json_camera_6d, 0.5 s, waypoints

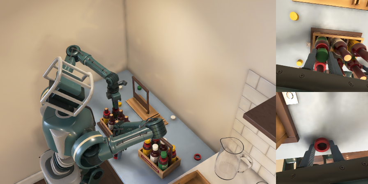R -127 367 1742, -13 83 54, 66 48 -58, 40. L -142 81 1859, 3 75 66, 44 59 -68, 30. Base. Camera 1440, -2 -75 -66
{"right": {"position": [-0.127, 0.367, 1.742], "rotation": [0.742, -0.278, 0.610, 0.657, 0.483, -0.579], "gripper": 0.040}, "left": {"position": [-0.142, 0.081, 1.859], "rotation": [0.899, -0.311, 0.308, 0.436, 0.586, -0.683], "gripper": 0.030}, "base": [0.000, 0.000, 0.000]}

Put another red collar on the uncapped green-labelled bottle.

{"right": {"position": [-0.128, 0.300, 1.692], "rotation": [0.794, -0.239, 0.559, 0.591, 0.520, -0.616], "gripper": 0.036}, "left": {"position": [-0.142, 0.080, 1.859], "rotation": [0.900, -0.306, 0.309, 0.434, 0.586, -0.685], "gripper": 0.043}, "base": [0.001, -0.001, 0.000]}
